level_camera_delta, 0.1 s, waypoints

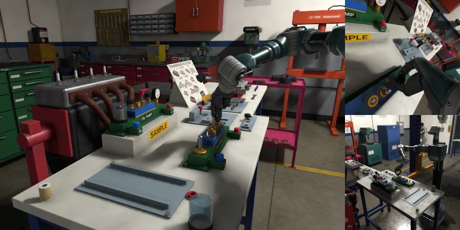R 174 287 938, 0 100 0, -9 0 100, 20, tips 15 27 124, 24 63 126, 7 63 125, -10 43 56, -22 41 51. Base. Camera 392, 0 28 96, 100 1 0

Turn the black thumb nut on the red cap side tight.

R500500498500592500485t503530489i497483494m499486494r500499501l500500500 B500500500
